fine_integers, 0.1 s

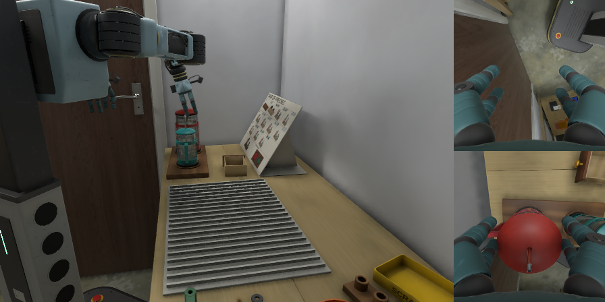R 593 -91 974, 14 -21 -97, -83 -56 0, 88, tips 19 -52 132, 19 52 131, -19 54 131, -19 -54 131. L 383 204 999, 0 0 -100, -97 -26 0, 80, tips 19 48 131, 19 -48 131, -19 -48 131, -19 48 131. Base. Camera -480 -764 1201, 86 40 -32, 42 -91 -1
59285,-9087,97442,26511,-14081,3406,8750,1875,-5192,13157,1857,5178,13139,-1857,5443,13064,-1857,-5412,13077,38313,20387,99887,-24920,19092,23,7986,1902,4804,13124,1857,-4802,13133,-1857,-4809,13147,-1857,4818,13141,0,0,0

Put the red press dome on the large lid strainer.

59314,-9073,97155,26526,-14090,3415,8752,1874,-5191,13163,1857,5162,13127,-1857,943,12664,-1857,-914,12675,38298,20378,99893,-24908,19083,17,8043,1904,4822,13123,1857,-4831,13123,-1857,-4844,13143,-1857,4804,13134,-22,-8,-3
